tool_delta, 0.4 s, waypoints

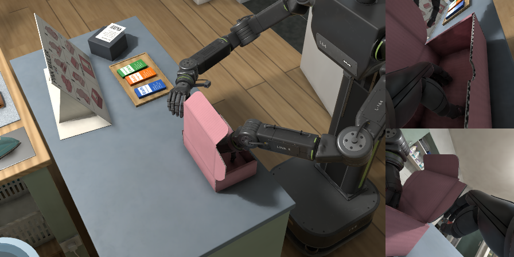R -93 1122 1067, -16 56 -81, -11 -83 -55, 11, tips 13 27 104, 17 50 105, 3 51 105, -11 52 102, -23 54 91. L 43 1215 949, -1 100 0, 91 1 -42, 55, tips 12 -5 105, 18 -72 106, 3 -72 105, -11 -74 102, -23 -75 92. Base. Camera 2089, -4 75 66, 100 5 0

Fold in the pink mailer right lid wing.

R542507511500500500501t500501500i500502500m500500500r500500500l500501500 L501502510499500500501t501499500i499500500m501498501r500499500l499499500 B500500500
